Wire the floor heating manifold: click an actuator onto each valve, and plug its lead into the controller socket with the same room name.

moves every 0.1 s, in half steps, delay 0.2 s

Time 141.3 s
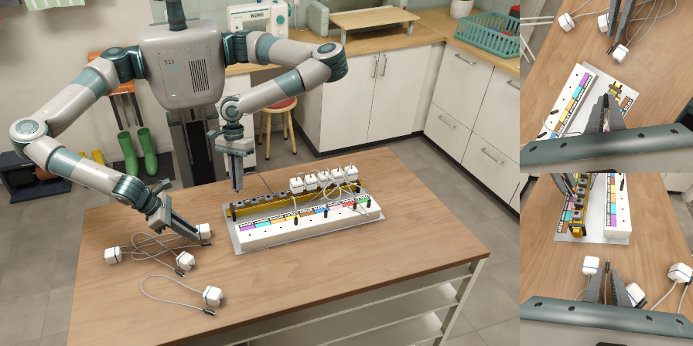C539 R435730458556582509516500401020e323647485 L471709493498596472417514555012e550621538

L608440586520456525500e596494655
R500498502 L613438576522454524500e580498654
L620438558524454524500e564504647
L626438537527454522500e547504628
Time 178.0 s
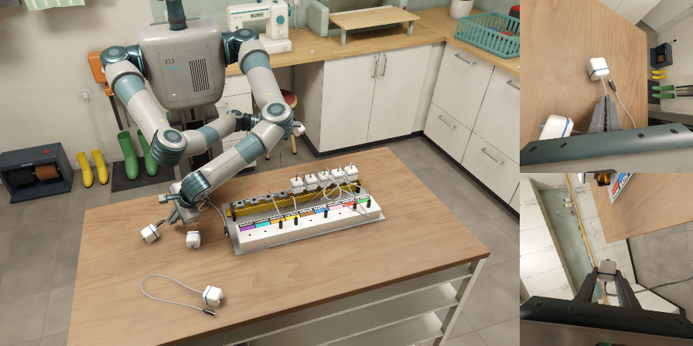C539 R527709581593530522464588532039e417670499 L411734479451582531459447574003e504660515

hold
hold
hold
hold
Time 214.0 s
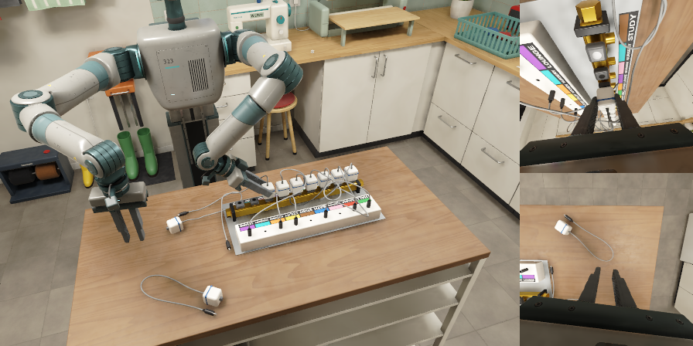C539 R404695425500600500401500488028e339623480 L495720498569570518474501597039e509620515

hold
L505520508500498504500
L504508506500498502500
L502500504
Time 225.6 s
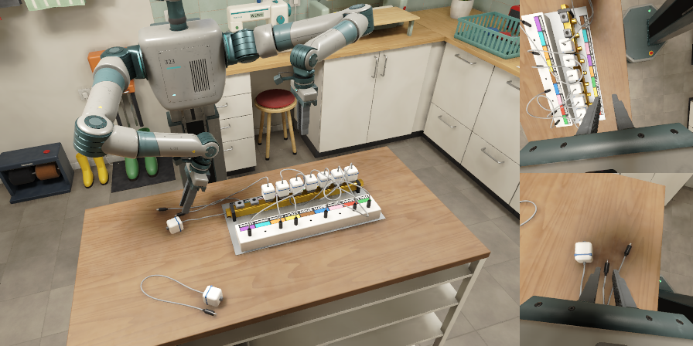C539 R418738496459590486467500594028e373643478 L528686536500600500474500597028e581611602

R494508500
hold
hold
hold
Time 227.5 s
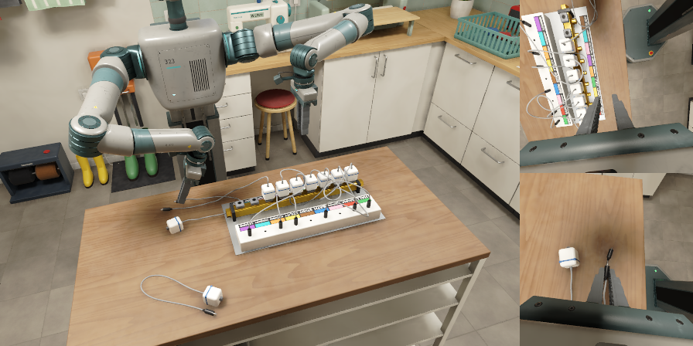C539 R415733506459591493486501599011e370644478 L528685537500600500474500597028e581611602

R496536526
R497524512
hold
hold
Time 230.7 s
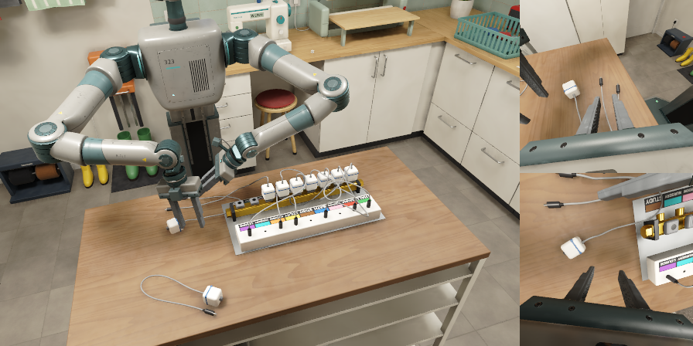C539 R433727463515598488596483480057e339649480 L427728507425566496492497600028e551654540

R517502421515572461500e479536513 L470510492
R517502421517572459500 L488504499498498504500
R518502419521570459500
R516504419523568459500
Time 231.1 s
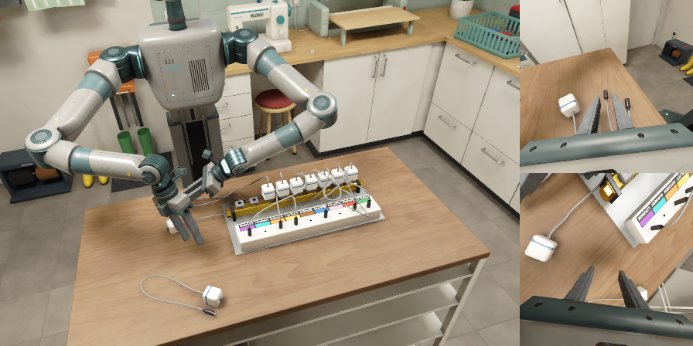C539 R436727448531594484571466438057e334656483 L414733504418558495493499600028e544665537

R518504419525568458500
R518504419529566458500e509542511
R518502419531564456500e515540509
R517502421533560456500e522538507
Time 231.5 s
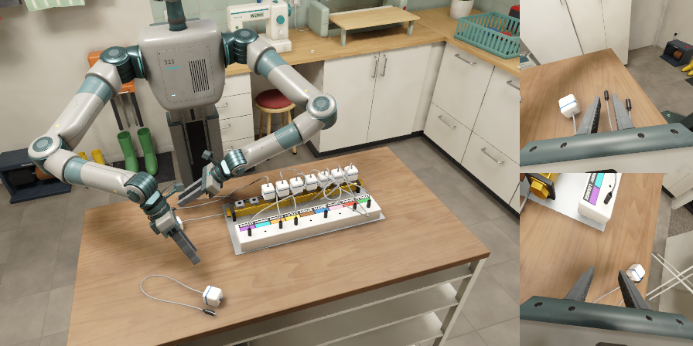C539 R439728432546586480527465411057e332664485 L414733503418557494492500600028e544666537

R517502427533556458500
R517500433533550462500
R511500451524536472500
R508498466515524481500
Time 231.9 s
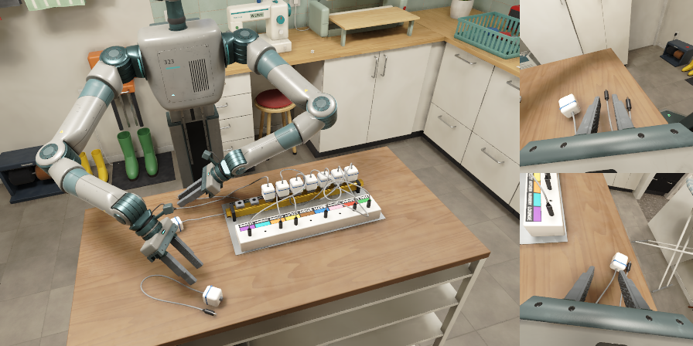C539 R442729418560577477483484403057e335670487 L414733503418557494492500600028e544666537

R503498486507512490500
R502496496
R502498502500502498500
hold
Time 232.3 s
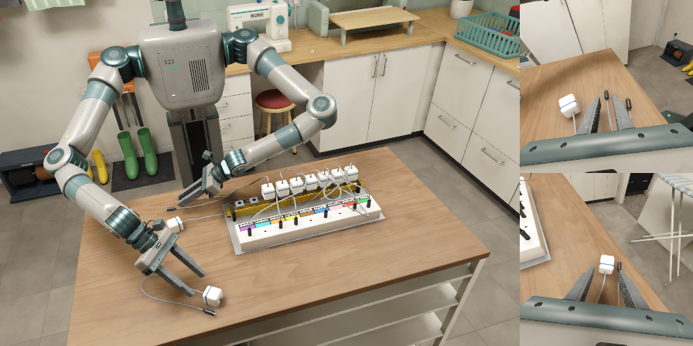C539 R443730410566571475465500406057e339674487 L414733503418557494492500600028e544666537

R500498502
hold
hold
L502498504
R502496504
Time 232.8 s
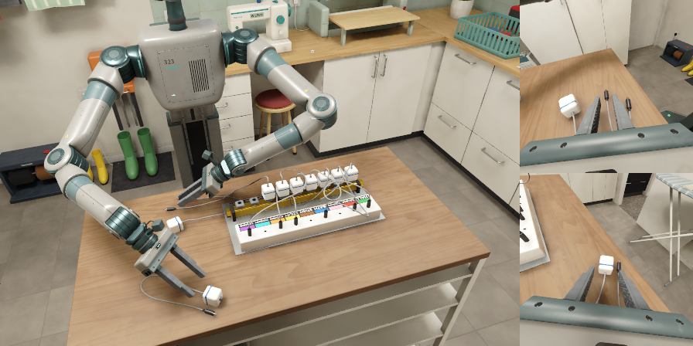C539 R443730410567570474464500407057e339674488 L414733503418557494492500600028e544666537

hold
hold
L500498504
hold
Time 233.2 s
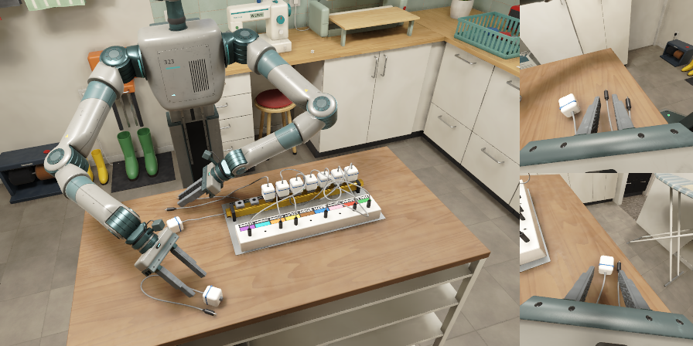C539 R444730410567570474464500407057e339674487 L414733504418557494492500600028e544666538

hold
L490506501
L478514500
L464524500
R500498502 L456528501
L460528499
L466522500
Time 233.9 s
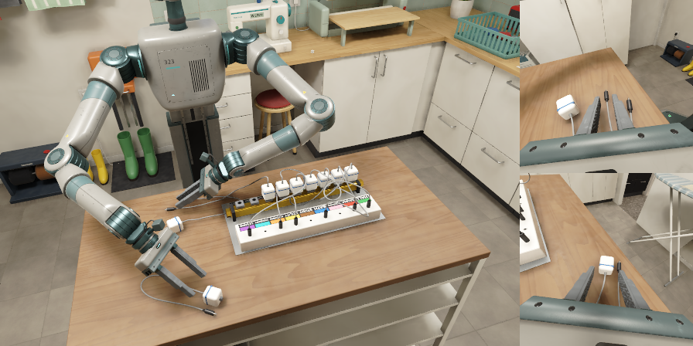C539 R444730410567570474464500407057e339674487 L411736503418557494492500600028e541668536

L480514501
hold
L500500504498502500500
L500496504
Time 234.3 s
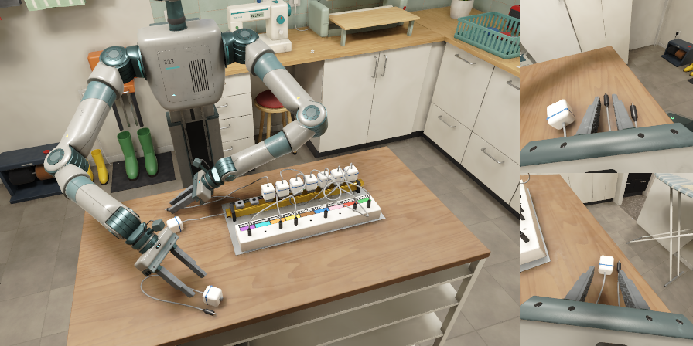C539 R444730410567570474464500407057e339674487 L405740503418557494492500600028e535671533

hold
L500496502500500500472
hold
hold
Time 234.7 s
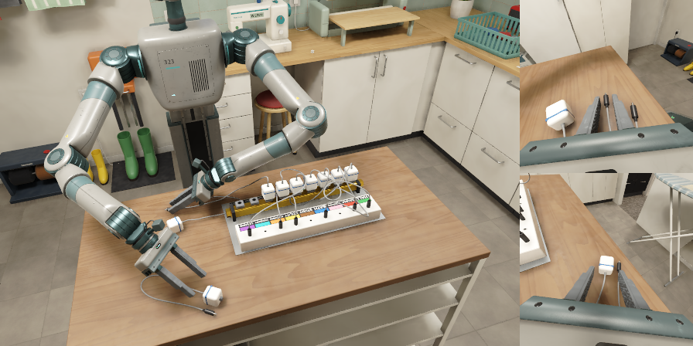C539 R444730410567570474464500407057e339674487 L405740503418557494493500600028e535671533

L500498504
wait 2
L500482504e500486494
L502464504502498500500
L518432507506492496500
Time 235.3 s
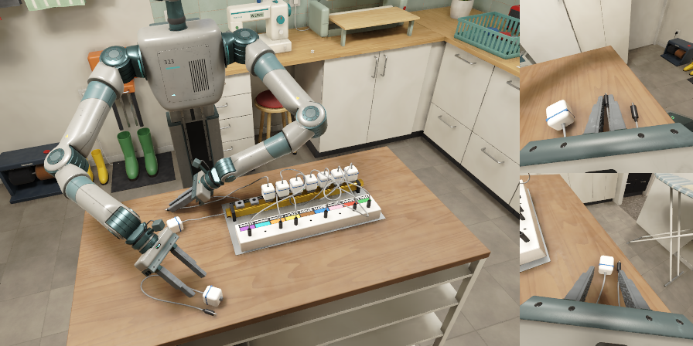C539 R444730410567570474464500407057e339674487 L405740503418557494493500600012e535671533

L537408513515486493500
L569394521523476488500
L592392526533466482500
L608394530537458481500
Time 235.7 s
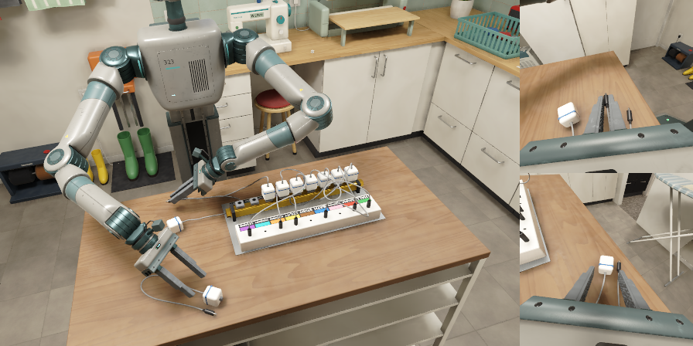C539 R444730410567570475464500407057e339674487 L409728503420559492487495599012e539663532

L610396530539456481500e577396551
L610398530539454483500e570392557
Re508500499 L610398530541452485500e564390565
L612398530541452487500e563396575
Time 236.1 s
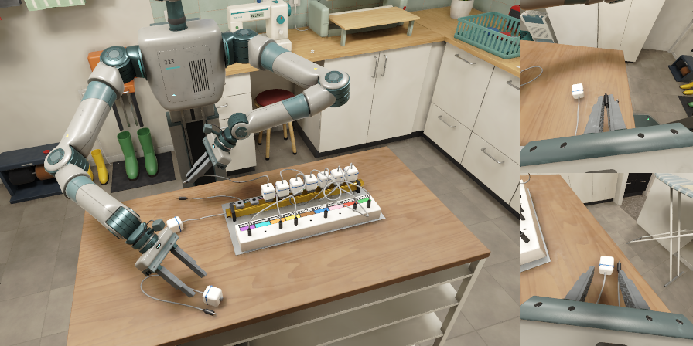C539 R444730410567570474464500407057e339674487 L428709508430570487460477589012e553646540

L614398528541450487500
L617402522541450489500
L621408516541448489500
L628418507541446491500
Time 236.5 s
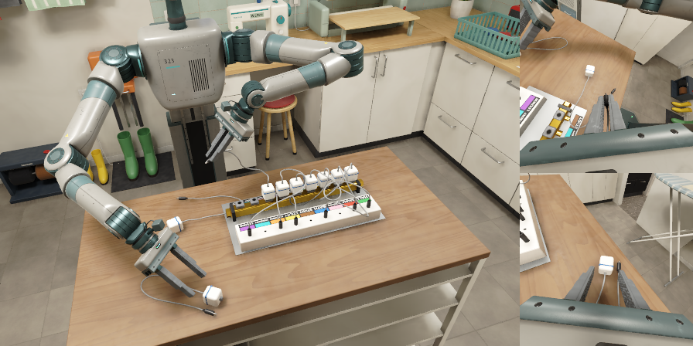C539 R444729410567570474464500407057e339674487 L449691512441579486433462564011e565627554

L635424497541444493500e536452589
L639436488540444495500
L642446478538446497500
L642456470536446496500
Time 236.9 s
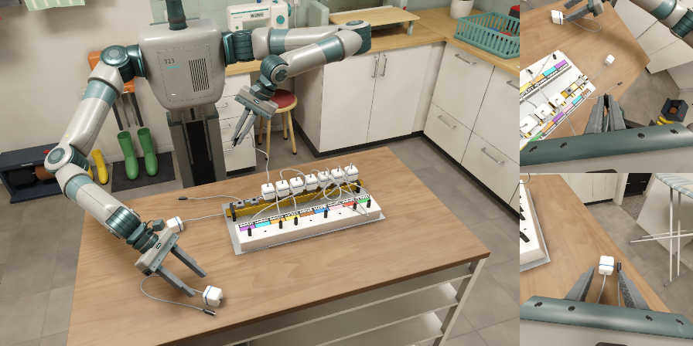C539 R444730410567570474464500407057e339674487 L473676513450586487415455528011e573616571

L645464464536446498500
L643472458536444498500e505490520
L644480452536444500500e500488506
L642492444536442500500
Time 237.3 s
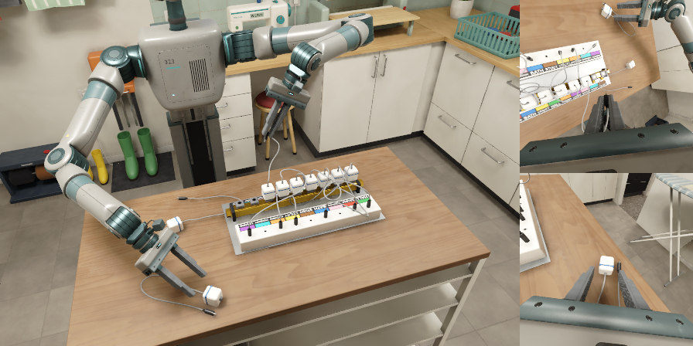C539 R444730410566570474464500407057e339674487 L499669507455589491412454487011e577614582

L639506437536442502500
L633522431536444504500
L627536425534444504500
L620552420534444506500
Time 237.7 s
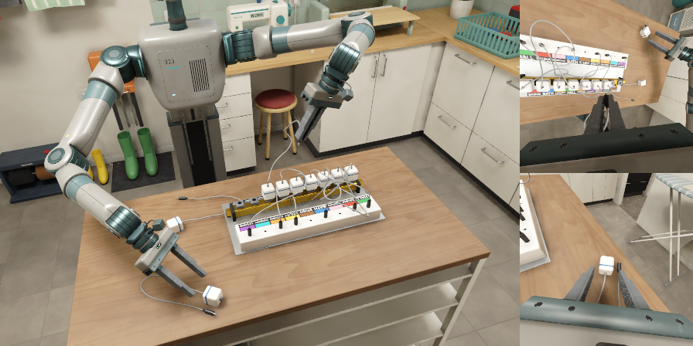C539 R444730410566570474464500407057e339674487 L525668496456590496425460448011e577612582

L610568419534444506500
L599588427534442508500
L586606438534442508500
L565624454531442510500
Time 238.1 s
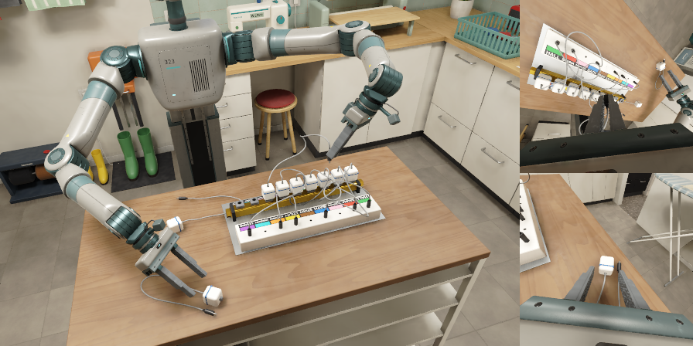C539 R444730410566570474464500407057e339674487 L546678482452588500450473418011e573616570

L546638471531446510500
L527644484527450510500
L514640495523458510500
L500620506516472507500
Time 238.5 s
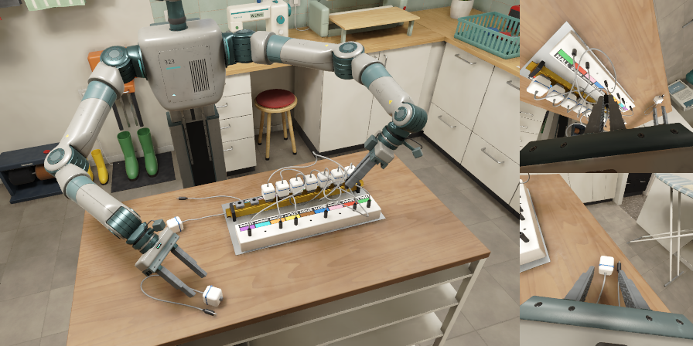C539 R444730410566570474464500407057e338674487 L558700474446584501483490402011e566629555

L489596517508484505500e489552489
L478560525e509522513
L476532528e518506523
L481510521
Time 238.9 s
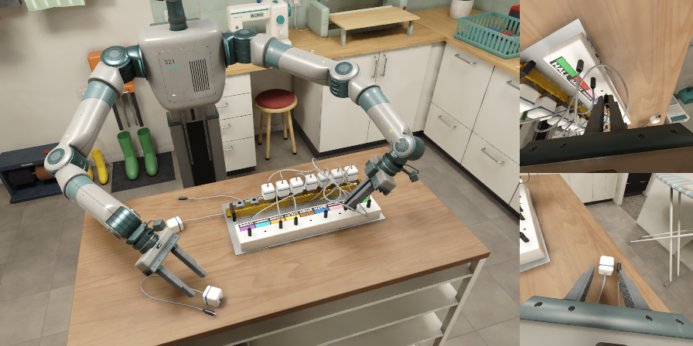C539 R444730410566570474464500407057e338674487 L558721475442581499500499400011e562643551

hold
hold
L498498504
L498498504
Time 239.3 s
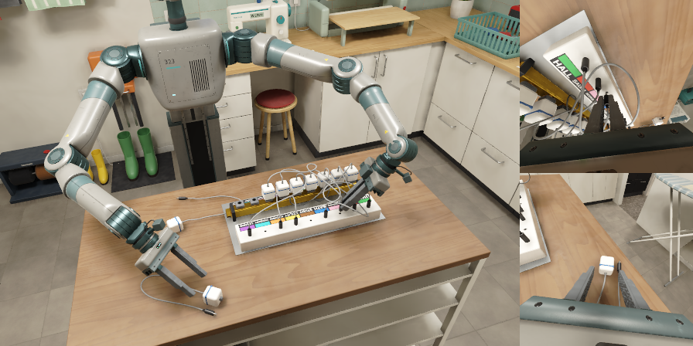C539 R444730410566570474464500407057e338674487 L556724478442581499500499400011e566642556

hold
L496498500502500498500
L494500498504500498500
hold
L494502500502500500500
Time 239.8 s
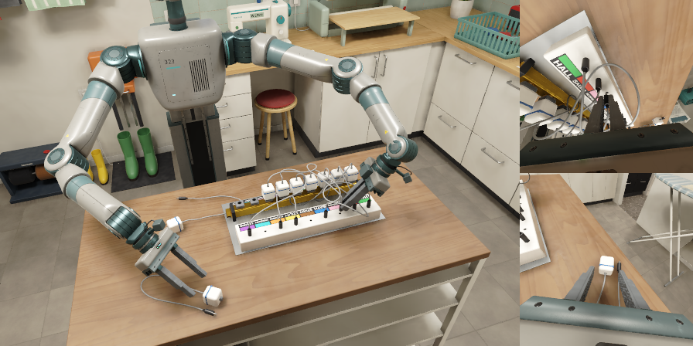C539 R444730410566570474464500407057e339674487 L556724478442582499501499400011e566642555

L496504502
L498508502
L498514504
L498522506500500498500
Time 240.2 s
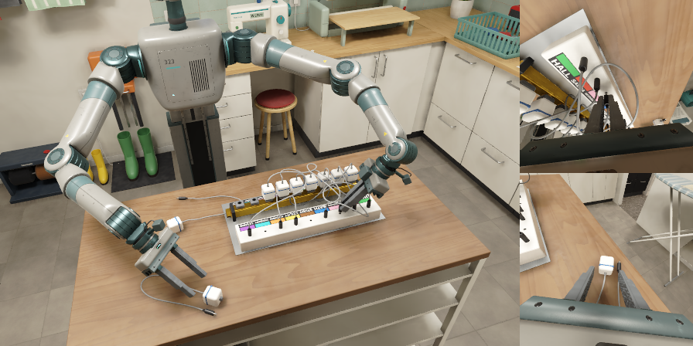C539 R444730410566570474464500407057e339674487 L555725477442582500501501400011e564643553

L497530508502500494500
L499534510
L499534510502502494500
hold
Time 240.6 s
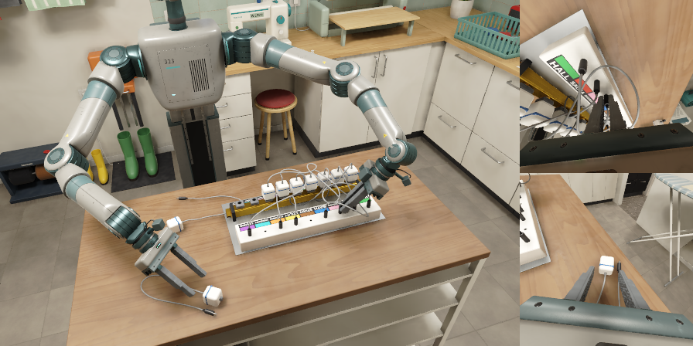C539 R444729410567570474464500407057e339674487 L555726477443582500501500400011e564644553

L499516508502502498500
L498508506
L498502504502500500500
L498496504
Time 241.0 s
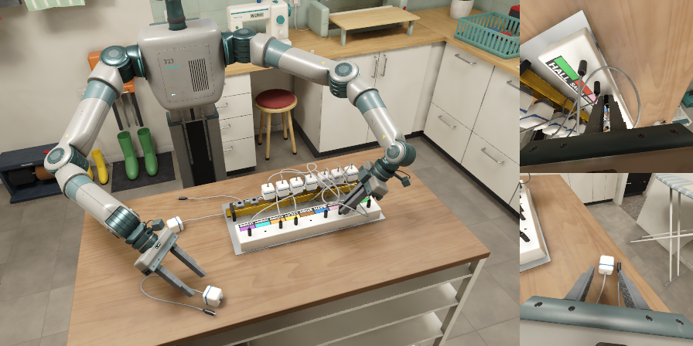C539 R443730410567570474464500407057e339674487 L555727477443582500501500400011e563645553

L498496504500500502500
hold
hold
hold
